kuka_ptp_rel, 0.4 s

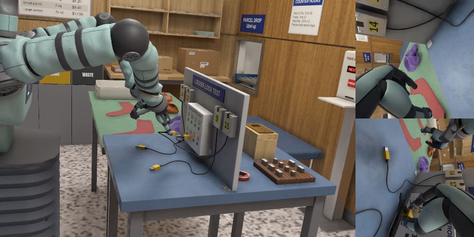R joints 109 47 -112 106 -147 31 -151, 541 -40 980, 51 -14 -85, 26 96 0, 5, tips 16 26 104, 17 48 105, 5 38 53. L joints 114 43 -120 105 110 -106 135, 481 224 972, -27 46 -85, -87 -50 0, 28, tips 13 -12 104, 13 -67 106, 5 -36 63. Torso joints 269. Base. Camera 209 -1124 1338, 30 92 -27, 95 -29 8

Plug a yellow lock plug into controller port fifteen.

R: PTP_REL {A1 2.27, A2 -11.21, A3 -12.94, A4 -18.67, A5 16.48, A6 -29.29, A7 -3.79}
R: GRIP(0.0)
L: PTP_REL {A1 0.10, A2 -0.01, A3 -0.03, A4 0.16, A5 0.06, A6 -0.04, A7 0.16}
L: GRIP(27.4)
